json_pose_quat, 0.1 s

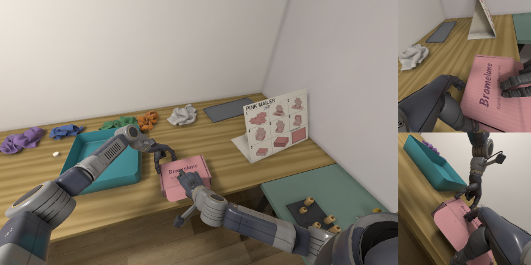R 450 -25 64, 34 3 -94, 86 40 33, 94, tips 15 -8 124, 24 102 125, 6 101 125, -10 40 66, -21 39 60. L 579 54 66, -40 -13 -91, -68 71 19, 85, tips 16 3 124, 23 -96 125, 6 -96 125, -10 -40 66, -22 -39 59. Base. Head -10 43. Camera 114 -15 697, 71 -13 -69, -18 -98 0
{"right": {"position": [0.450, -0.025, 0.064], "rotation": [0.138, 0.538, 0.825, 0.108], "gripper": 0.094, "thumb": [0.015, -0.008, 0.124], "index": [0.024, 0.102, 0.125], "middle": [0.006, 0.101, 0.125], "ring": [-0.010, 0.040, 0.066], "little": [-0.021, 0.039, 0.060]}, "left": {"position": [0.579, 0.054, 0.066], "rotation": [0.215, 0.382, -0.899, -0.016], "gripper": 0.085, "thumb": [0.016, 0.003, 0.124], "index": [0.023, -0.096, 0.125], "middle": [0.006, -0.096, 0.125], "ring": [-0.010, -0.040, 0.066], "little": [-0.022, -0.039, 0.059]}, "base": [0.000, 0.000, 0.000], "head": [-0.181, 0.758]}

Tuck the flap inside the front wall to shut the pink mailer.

{"right": {"position": [0.450, -0.026, 0.063], "rotation": [0.137, 0.537, 0.825, 0.107], "gripper": 0.092, "thumb": [0.016, -0.007, 0.125], "index": [0.024, 0.099, 0.126], "ring": [-0.010, 0.040, 0.065], "little": [-0.021, 0.039, 0.059]}, "left": {"position": [0.578, 0.053, 0.061], "rotation": [0.213, 0.382, -0.899, -0.012], "gripper": 0.069, "thumb": [0.015, -0.005, 0.125], "index": [0.023, -0.097, 0.126]}, "head": [-0.182, 0.758]}
